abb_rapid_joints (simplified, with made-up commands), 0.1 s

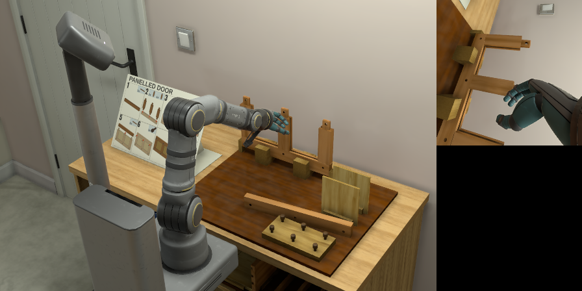R joints -15 8 -13 117 -4 -8 -51, 583 -2 211, 57 -49 -66, 73 67 13, 27, tips 13 21 104, 20 60 105, 5 60 105. Torso joints 574. Base. Camera -887 -927 1269, 65 53 -54, 60 -80 -6
MoveAbsJ [-14.5,7.9,-13.4,117.0,-3.7,-8.2,-50.6], v10, fine, tool0;
g_MoveTo 26.9;
Set_thumb [12.8,20.5,104.0];
Set_index [19.9,60.1,105.1];
Set_middle [5.2,59.9,104.9];
Set_torso [573.8];
Set_base [0.0,0.0,0.0];

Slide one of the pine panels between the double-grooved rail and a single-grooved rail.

MoveAbsJ [-9.4,8.7,-14.2,114.3,-1.3,-2.1,-46.7], v300, fine, tool0;
g_MoveTo 27.7;
Set_thumb [12.9,18.6,103.9];
Set_index [20.0,59.0,104.6];
Set_middle [5.2,59.9,105.9];
